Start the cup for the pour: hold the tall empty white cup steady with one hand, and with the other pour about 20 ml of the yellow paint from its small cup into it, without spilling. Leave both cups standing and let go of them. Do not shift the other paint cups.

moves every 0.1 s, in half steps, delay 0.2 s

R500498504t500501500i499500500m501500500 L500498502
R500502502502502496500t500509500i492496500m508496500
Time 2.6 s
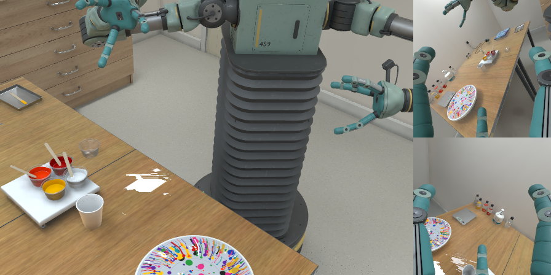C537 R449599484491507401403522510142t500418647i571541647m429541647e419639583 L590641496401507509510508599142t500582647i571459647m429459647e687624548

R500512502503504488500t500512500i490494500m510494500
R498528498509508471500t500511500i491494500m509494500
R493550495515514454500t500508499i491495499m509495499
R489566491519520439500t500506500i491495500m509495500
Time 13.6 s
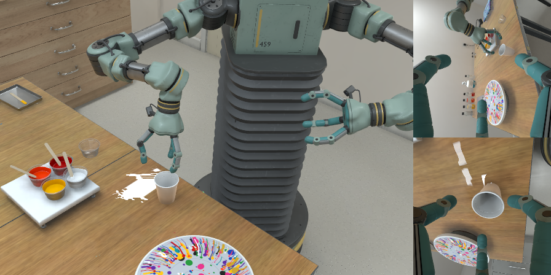C537 R470694494490598480598513516086t500449646i544525647m456525647e428645558 L565659488404527509527578556101t500560647i550471647m450471647e671631533

R389486478517478508500 L420552491420520487500i505497500m495497500
R389484476515476508500 L423550493422524487500
R389484478515476508500 L423548497424526486500
R389484478517476508500 L424548501424528484500
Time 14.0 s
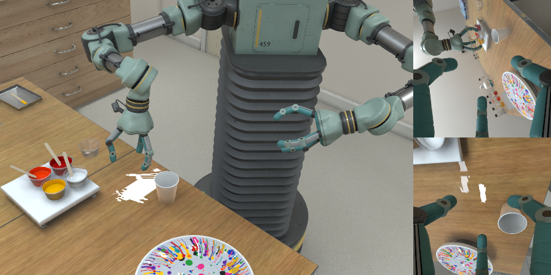C537 R451691491489599489595514529086t500449646i544525647m456525647e426639560 L552668486407537505537592512095t500557647i547473647m453473647e659634526

R391484478517476508500 L424546505426530484500
R391484478517476508500 L426544508426532482500
R391486478517478508500 L429544510428534482500
R399494481515480506500 L431542512428536482500
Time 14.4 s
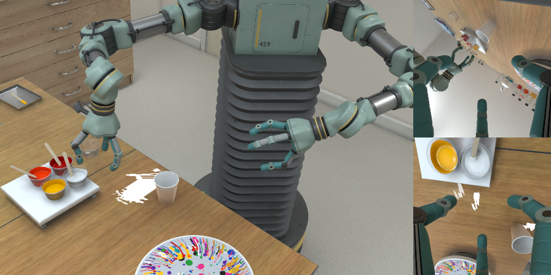C537 R427689486485599499587514547086t500449646i544525647m456525647e427635557 L535679486413549501543578454099t500557647i550471647m450471647e646635520

R412502484513482505500 L433542516430538482500
R439514491509486505500e522492465 L436538519432540482500
R468518498e515500474 L440538521433542479500
R490514503 L442536523435544479500
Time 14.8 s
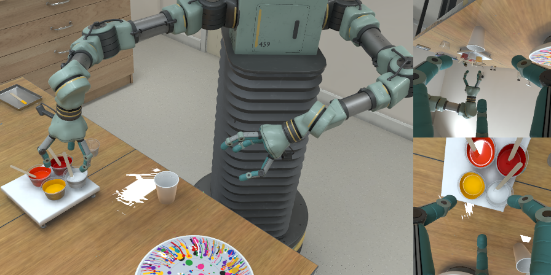C537 R410689483483598505581511557086t500449646i544525647m456525647e431633549 L523687487418557498535547419099t500557647i550471647m450471647e632632516

L445534526435544477500
R502498504 L447534528435546477500
L447534528437546477500
L447538526443542478500e404476507
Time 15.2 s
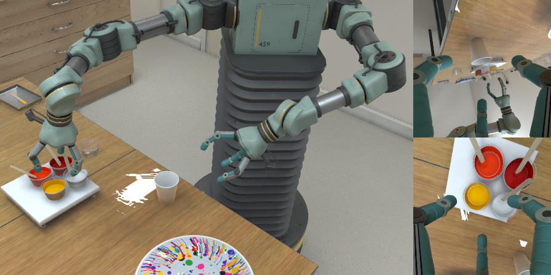C537 R408692483481598506580512559086t500449646i544525647m456525647e431633549 L512695491425566494512504401099t500557647i550471647m450471647e616625514

Re507504491 L448538522450536482500e415502510
L459534515466524488500e442532507
L473524507e472540505
R504498504 L488516503496502498500e488534503
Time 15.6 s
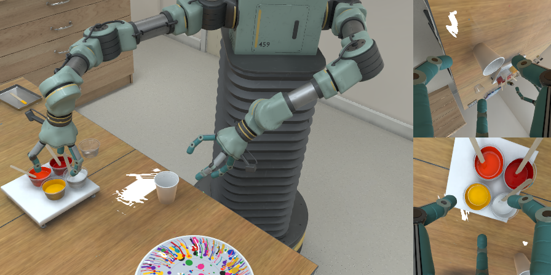C537 R407692483481598506580512559086t500449646i544525647m456525647e431634549 L501703495433573487482467407099t500557647i550471647m450471647e601623516

Le492520501
hold
hold
hold
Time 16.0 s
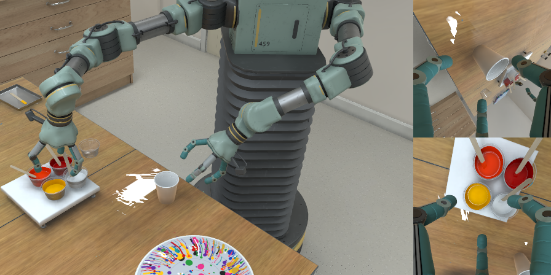C537 R408692483481598506580512559086t500449646i544525647m456525647e431634549 L499705495433573487481466408099t500557647i550471647m450471647e599628516

hold
L503496506
L505494508
L505494509
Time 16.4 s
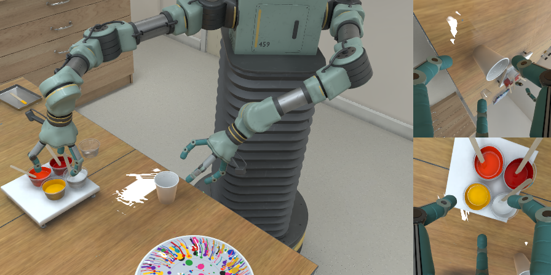C537 R408692483481598506580512559086t500449646i544525647m456525647e431634549 L499705495433573487481466408099t500557647i550471647m450471647e599628516

hold
hold
hold
R500502502 L498500502
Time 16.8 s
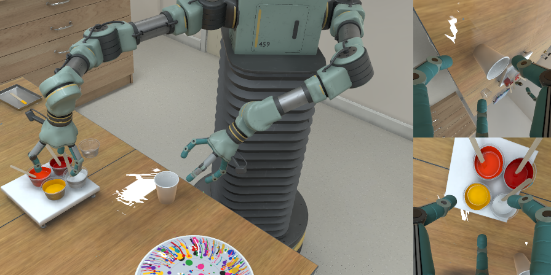C537 R408692483481598506580512559086t500449646i544525647m456525647e431634549 L500705495433573487481466408099t500557647i550471647m450471647e600627516

R496510502498498502500 L492506501
R492526501498498504500 L480518500
R488538501499498506500 L472528497
R488546499499498506500 L463534496
R490546499496498504500 L461534492
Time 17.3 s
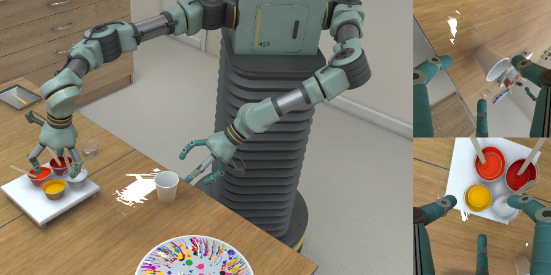C537 R406697482479598505579514559086t500449646i544525647m456525647e431636549 L496708494433573487481466408099t500557647i550471647m450471647e596631517

R494540499 L461528494
R496532500498500502500 L467520496
R498528500 L474512499
R498528500 L480508498
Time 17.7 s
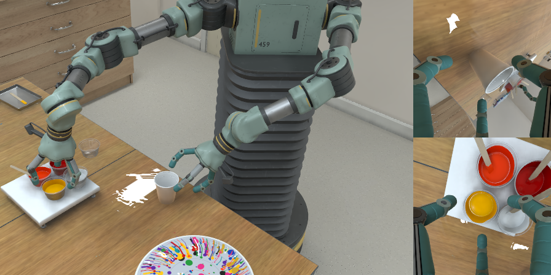C537 R404705482477597504578516560086t500449646i544525647m456525647e432640549 L489714493433573487481466408099t500557647i550471647m450471647e589639520

R498528500 L484504500
R498526500 L490502501t500495500i497502500m503502500
R498518502 L496502502t500487500i490506500m510506500
R500510502 L500504504i490506500m510506500
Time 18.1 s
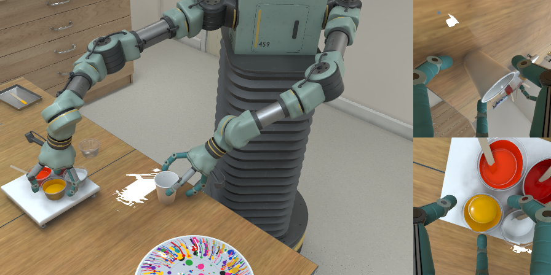C537 R403711481477597504578516560086t500449646i544525647m456525647e434643547 L485716492433573487481466408098t500557647i550471647m450471647e585643522

R502502502 L503504506i490506500m510506500
L505504506t500500499i496503500m500501500
Lt500499499m501501499
L502500504t500497499i499501499m502502499
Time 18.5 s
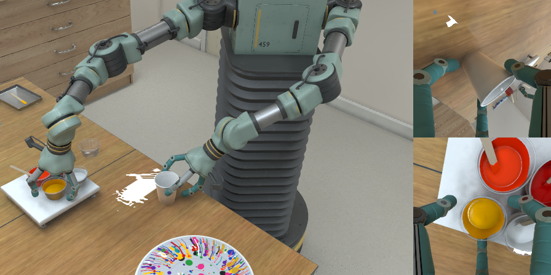C537 R403713481477597504578516560086t500449646i544525647m456525647e435644547 L485717492433573487481466408075t500546647i538478647m460476647e584644522

Lt500496500i498501500m504502500
Rt500509500i493496500m507496500 Lt500496500i498501500m504503500
Rt500512500i490494500m510494500 Li498501500m504503500
R503496506t500512500i490494500m510494500 Lt500496500i498501500m504504500
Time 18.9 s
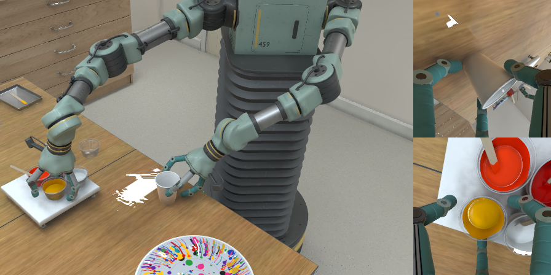C537 R403713481477597504578516560085t500449646i544525647m456525647e435644547 L485718492433573487481466408073t500545646i537479646m460476646e584644522

Rt500511500i490494500m510494500
Rt500503499i496498499m504498499
Rt500502499i497498499m502499499
hold
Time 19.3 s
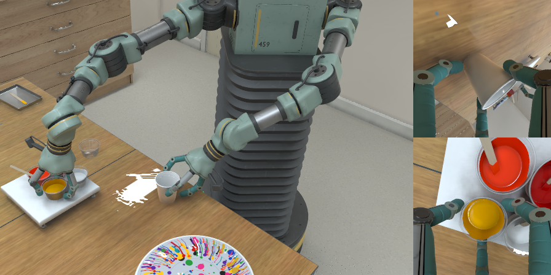C537 R403713481477597504578517560060t500463647i534520647m467519647e435644547 L485718492433573487481466408070t500544647i535480646m461477647e584644522

hold
hold
hold
hold
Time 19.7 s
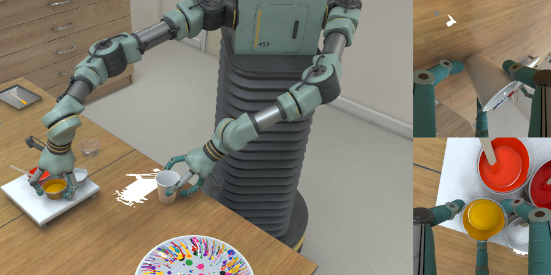C537 R403713481477597504578516560061t500462646i534520646m467519646e435644547 L485718492433573487481466408069t500543647i535480646m462477647e584644522

hold
R504494504
hold
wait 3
R502490504t500503500i496497499m504498500
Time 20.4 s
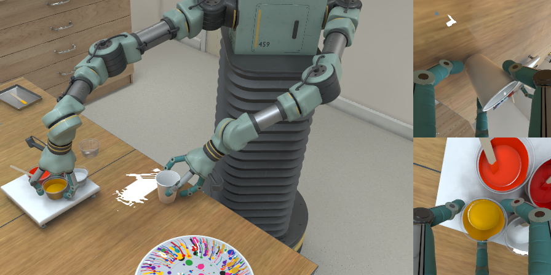C537 R403713481477597504578516560061t500463646i534520646m467519646e434644547 L485718492433573487481466408069t500543647i535480647m462477647e584644522

R502484504i495496499m505497499
R502474504
R502464504t500504499
R502450504
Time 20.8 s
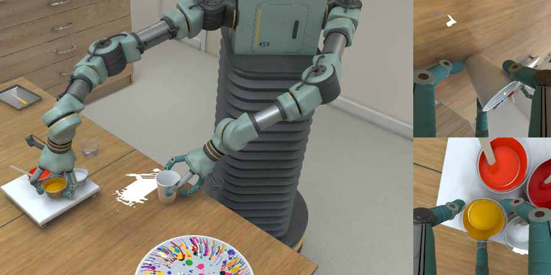C537 R403711481477597504578516560060t500463647i533519646m467519646e434643547 L485718492433573487481466408069t500543647i535480646m462477647e584644522

R506438503500502500500
R521432506500506498500
R541432505500512498500
R567450507498520496500
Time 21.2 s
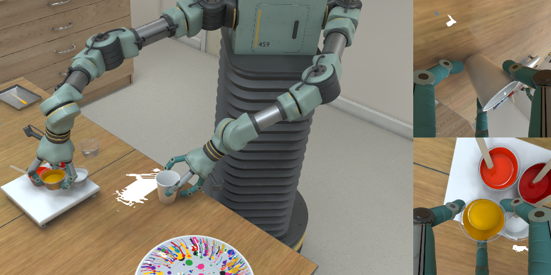C537 R405700482477597504580516558059t500463646i533519646m467519646e432638549 L485718492433573487481466408069t500543647i535480647m462477647e584644522

R589472506498526496500
R603488506497530494500
R605492506497532494500
R605490506497532494500
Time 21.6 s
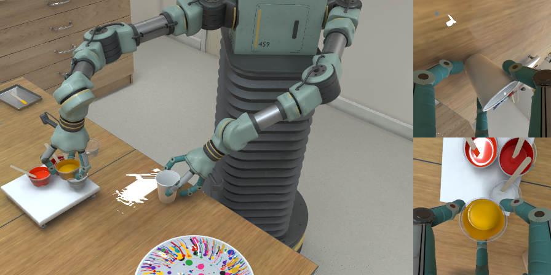C537 R419695482480598506588515546059t500463646i533519646m467519646e431636550 L485718492433573487481466408069t500543647i535480646m462477647e584644522

R606490508497532494500
R606490508497532494500e514500480
R605492506497532494500e517502476
R605490506497532494500e519508476
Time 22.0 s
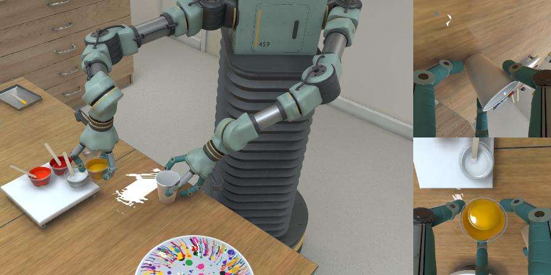C537 R439694483484599507596513526059t500463646i533519646m467519646e432637548 L485718492433573487481466408069t500543647i535480646m462477647e584644522

R605490506497532492500e523512471
R603490506497532492500e523506471
R603492506495532492500e523510473
R598492509493528491500e518518482
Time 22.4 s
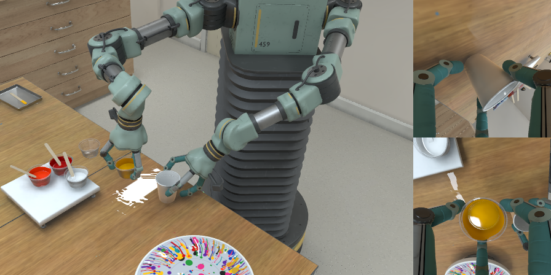C537 R458693484490599508599509505059t500463646i533519646m467519646e436638544 L485718492433573487481466408069t500543647i535480646m462477647e584644522

R590494512486522485500e509526495
R576496512482514482500e499532510 Lm502504499
R560498513478508480500
R540498512482504484500
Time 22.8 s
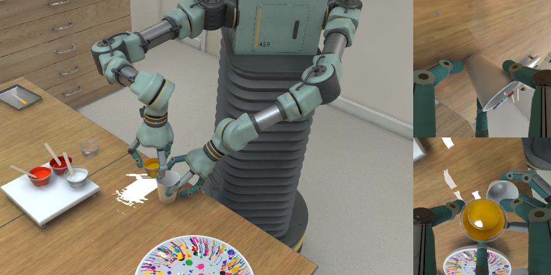C537 R477692485500600499599500489059t500463646i533519646m467519646e437642542 L485718492433573487481466408069t500543647i535480646m462478647e584644522

R523496507487502489500
R513496505
hold
R502498502500500498500
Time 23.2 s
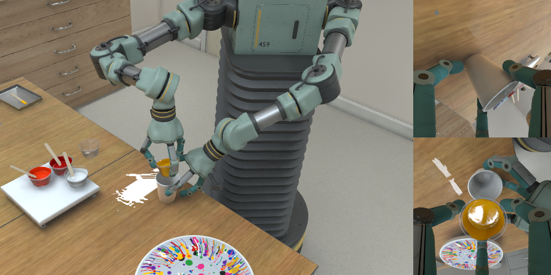C537 R481692486506599491599493488059t500463646i533519646m467519646e436646546 L484718492433573487481466408069t500543647i535480646m462478646e584644522

hold
hold
hold
hold
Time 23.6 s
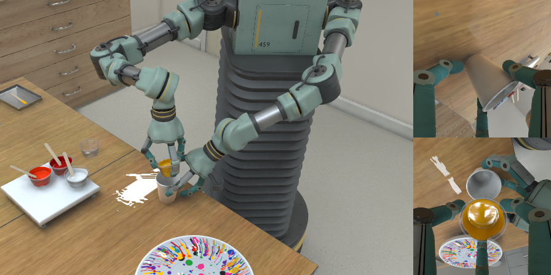C537 R481693486507599491599492488059t500463646i533519646m467519646e435646546 L485718492433573487481466408069t500543647i535480647m462478646e584644522

hold
R502498502
hold
Ri494497498
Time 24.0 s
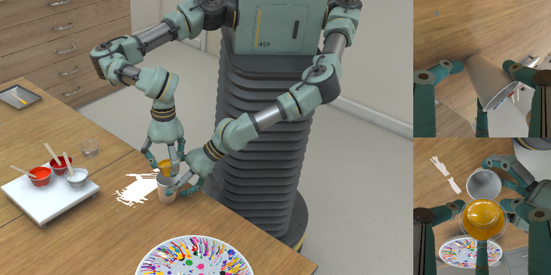C537 R481693486507599491599492488059t500463646i533519646m467519646e435646546 L485718492433573487481466408069t500543647i535480646m462478646e584644522

hold
hold
hold
hold
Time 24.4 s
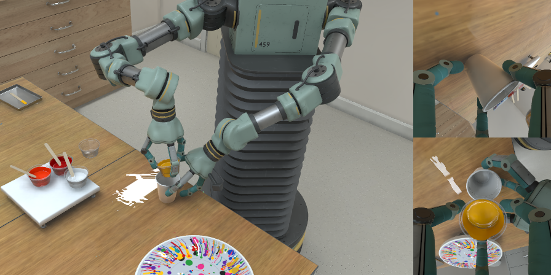C537 R481693486507599491599492488059t500463646i533519646m467519646e435646546 L485718492433573487481466408069t500543647i535480646m462478646e584644522

hold
R500496502
hold
R500500502494500499500
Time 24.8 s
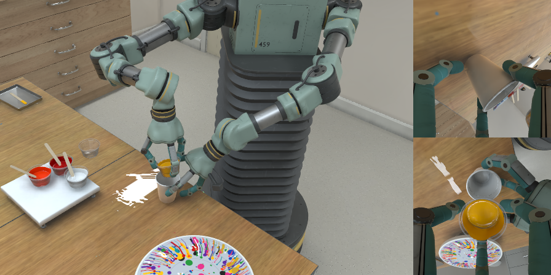C537 R481693486507599491599492488059t500463646i533519646m467519646e435646546 L485718492433573487481466408069t500543647i535480647m462478646e584644522

R500502504487500493500
R499508506479500488500
R497512508472502483500
R497514508467502480500
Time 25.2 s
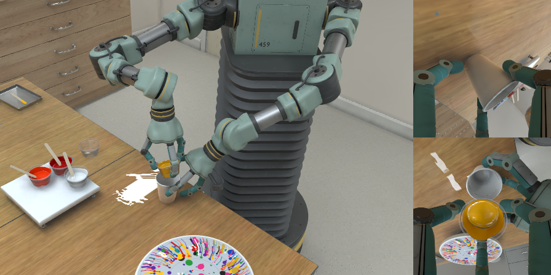C537 R481694486512598482598486489059t500463646i533519646m467519646e433648550 L485718492433573487481466408069t500543647i535480647m462478646e584644522

R495510509467500478500
R495508509467500476500
R497506508467500476500
R497504508467500476500i496497499m505498499
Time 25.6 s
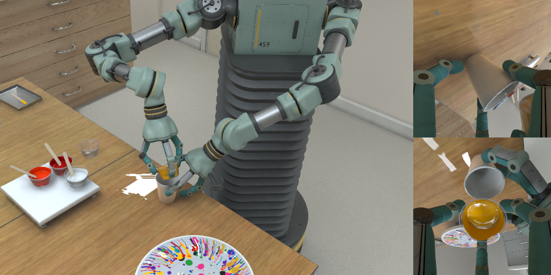C537 R480696486524590465596472493059t500463646i533519646m467519646e427651565 L485718492433573487481466408069t500543647i535480647m462478646e584644522

R497500510467500476500
R495498511467500476500
R495496511467500476500
R495494511467500476500
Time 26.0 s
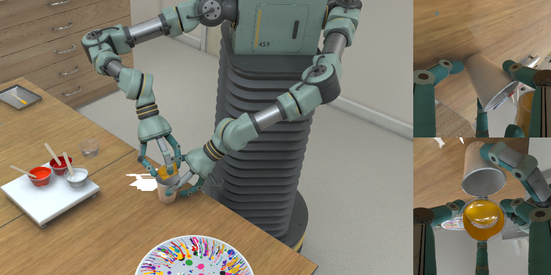C537 R479697487539574445589454501059t500463646i533519646m467519646e421648579 L485718492433573487481466408069t500543647i535480646m462478646e584645522

R495492511467500476500
R497494510469498477500e490480535
R497494510469498477500
R499494510476498483500
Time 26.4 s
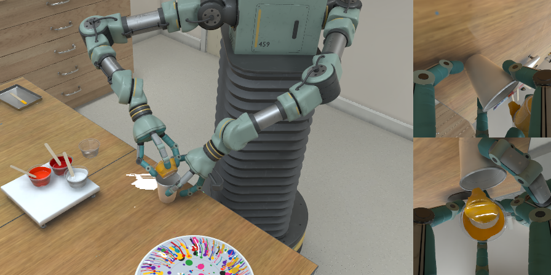C537 R479696488548557433582443511059t500463646i533519646m468519646e418642587 L485718492433573487481466408069t500543647i535480646m462478646e584645522

R497494508483502488500 L502496504
R501494506489502493500
hold
R504496504
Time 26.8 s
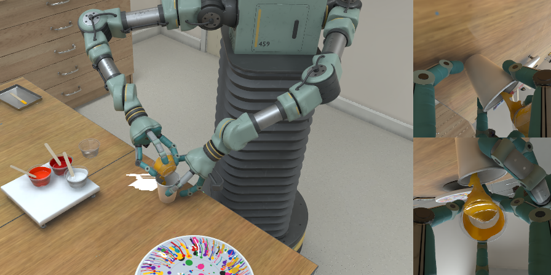C537 R478695489552544427577438518059t500463646i533519646m468519646e418639589 L485718492433573487481466408069t500543647i535480646m462478646e584645522

hold
R504496504
Re502506500
Re502504498
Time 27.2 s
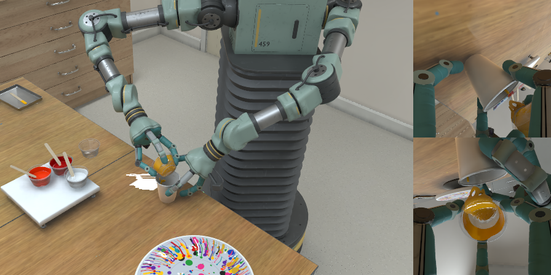C537 R478695489553543427576438518059t500463646i533519646m468519646e418640590 L485718492433573487481466408069t500543647i535480646m462478646e584645522

Re502502496 Lm503502500
hold
hold
hold
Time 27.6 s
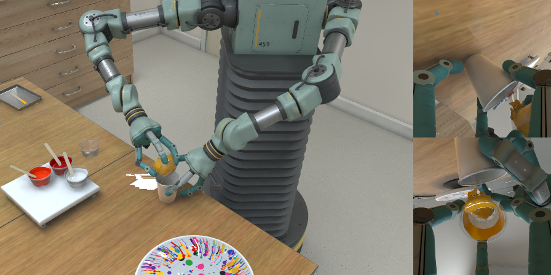C537 R478695489553543427576438519059t500463646i533519646m468519646e418640589 L485718492433573487481466408069t500543647i535480647m462477647e584645522

hold
hold
hold
R510496503504498504500
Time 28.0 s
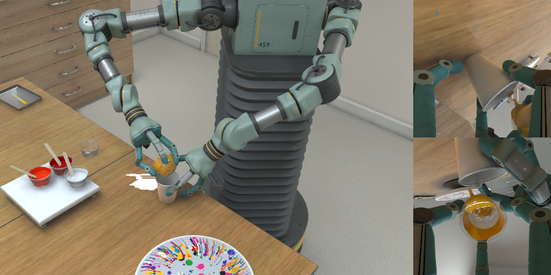C537 R478695489553543427576438519059t500463646i533519646m468519646e418640589 L485718492433573487481466408069t500543647i535480647m462477647e584645522

R510498501509498507500e500484480 Le496504502
R506496499513500513500e500476478
R504496496520504518500
R508500495529504523500e506520479
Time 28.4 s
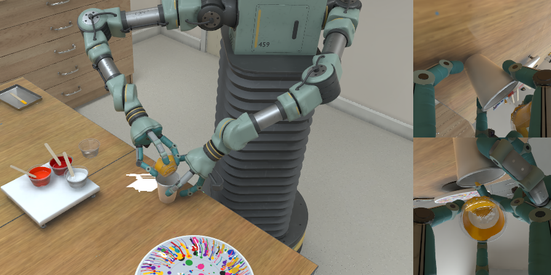C537 R478696489552548430578440517059t500463646i533519646m468519646e418637586 L485718492433573487481466408069t500543647i535480647m462477647e584644522

R511500495533502526500
R511498495533500526500
R509498495535500526500
R509498495535500526500t500505499i493496499m506496499
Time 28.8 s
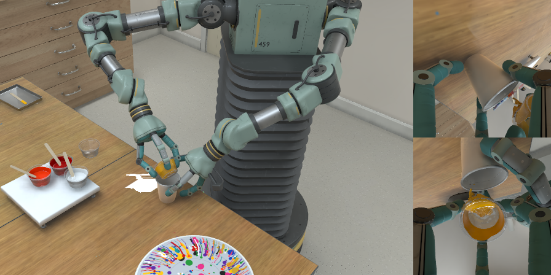C537 R479697487541571442588452503059t500463646i533519646m468519646e419642582 L485718492433573487481466408069t500543647i535480646m462477647e584644522

R508496495535500526500
R508492497535500526500
R508488497535500526500
R508484497535500526500 Lm501504499
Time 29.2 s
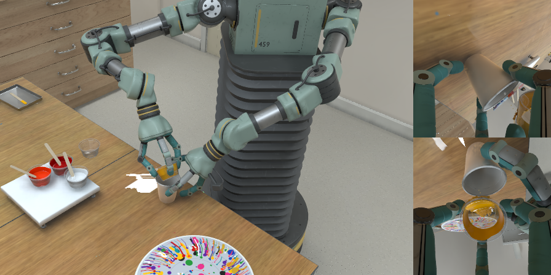C537 R480697486529586458594466495059t500463646i533519646m468518646e424649570 L485718492433573487481466408069t500543647i535480647m462477647e584644522

R506484497535500526500
R506482497535502526500
R506484497533502526500
R506484499533500526500
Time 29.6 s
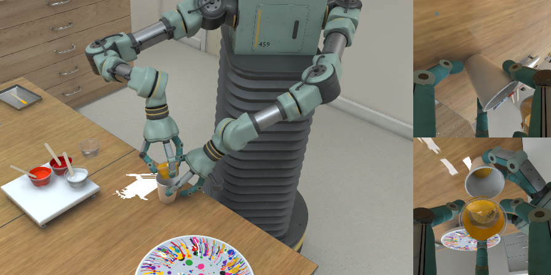C537 R481695486514597479598484489059t500463646i533519646m468518646e431648554 L485718492433573487481466408069t500543647i535480646m461478646e584644522

R504488500533500526500
R504490500531500523500
R504492500522500518500 Lm503503500
R502494502513500513500
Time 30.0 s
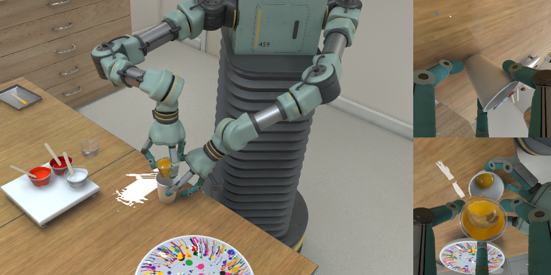C537 R481693486498600500599502488059t500463646i533519646m468518646e439643541 L485718492433573487481466408069t500543647i535480647m461478646e584644522

R502496504507500507500
hold
hold
hold
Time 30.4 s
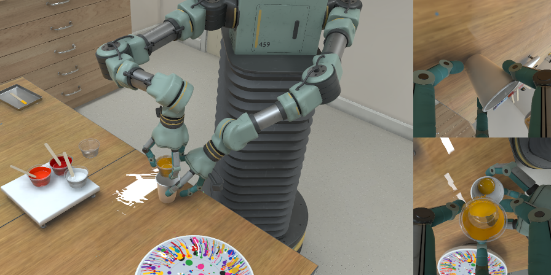C537 R481693486492599506599509488059t500464646i533519646m468518646e442641537 L485718492433573487481466408069t500543647i535480646m461478646e584644522

hold
hold
hold
hold
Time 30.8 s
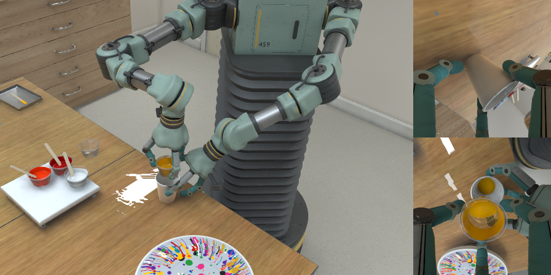C537 R481693486492599506599509488059t500464646i533519646m468518646e442641537 L485718492433573487481466408069t500543647i535480646m461478646e584644522

hold
hold
hold
hold
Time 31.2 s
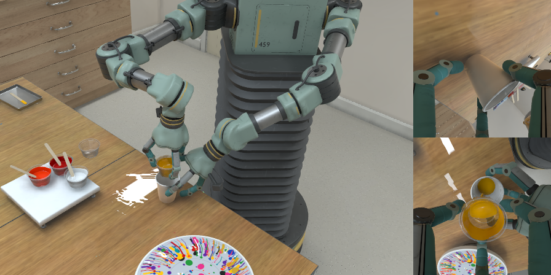C537 R481693486492600506599509488059t500464646i533519646m468518646e442641537 L485718492433573487481466408069t500543647i535480646m461478646e584644522

hold
hold
hold
hold
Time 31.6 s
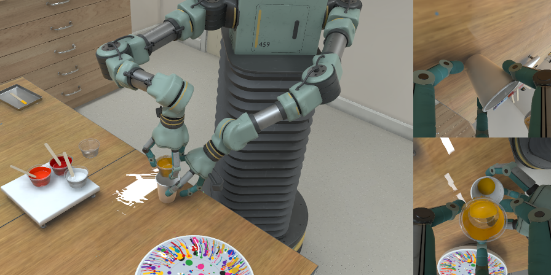C537 R481693486492600506599509488059t500464646i533519646m468518646e442641537 L485718492433573487481466408069t500543647i535480647m461478646e584644522

hold
hold
hold
R494496501502500502500
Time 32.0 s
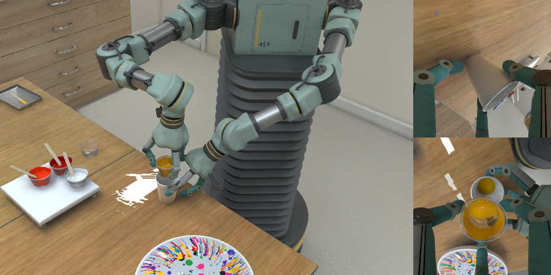C537 R481693486492600506599509488059t500464646i533519646m468518646e442641537 L485718492433573487481466408069t500543647i535480646m461478646e584644522

R484496498506500503500e505484491
R465496494513498509500e507470487 L502498504
R447498492515494510500
R427500492513486511500
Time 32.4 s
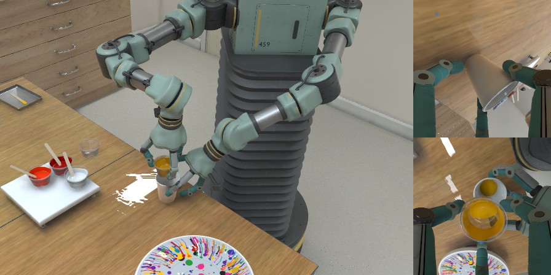C537 R476693485489599512599512490059t500464646i533519646m468518646e442638536 L485718492433573487481466408069t500543647i535480646m461478646e584644522

R411502494509478507500
R403502497502472504500 L503496506
R399502497500470502500 L503498506m503502500
R401502497500470502500
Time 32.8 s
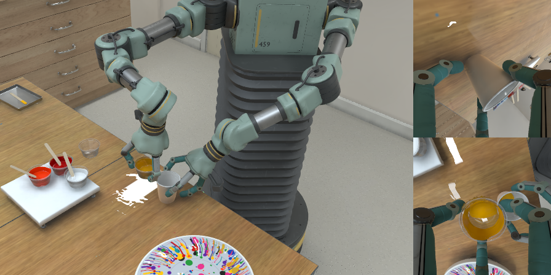C537 R459694483483598514599516505059t500464646i533519646m468518646e440634538 L485718492433573487481466408069t500543647i535480646m461478646e584645523

R401502495500468500500 Lt500498500m502502500
R401502495498468500500 Lt500499500m500501500
R399502495498468500500 Lt500501500i501500500m499500500
R399502497498468502500 Lt500502500i502499500m498499500
